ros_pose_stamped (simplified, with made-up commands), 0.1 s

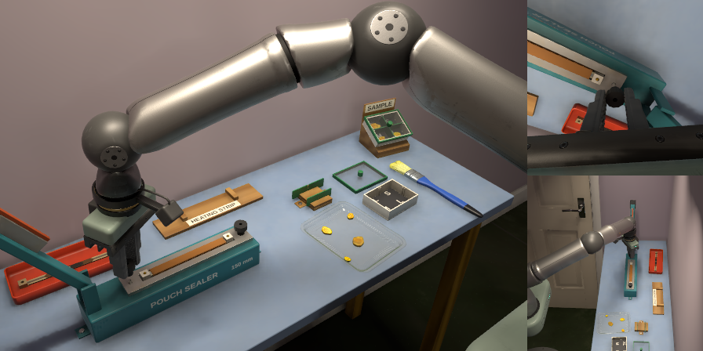R 544 445 105, 6 4 -100, -52 86 1, 22. Camera -42 614 685, 66 -48 -58, -58 -81 1
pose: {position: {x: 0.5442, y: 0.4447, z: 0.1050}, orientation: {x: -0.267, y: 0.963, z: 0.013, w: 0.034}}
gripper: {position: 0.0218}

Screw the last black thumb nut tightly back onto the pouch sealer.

pose: {position: {x: 0.5469, y: 0.4450, z: 0.0960}, orientation: {x: -0.297, y: 0.954, z: 0.016, w: 0.037}}
gripper: {position: 0.0113}
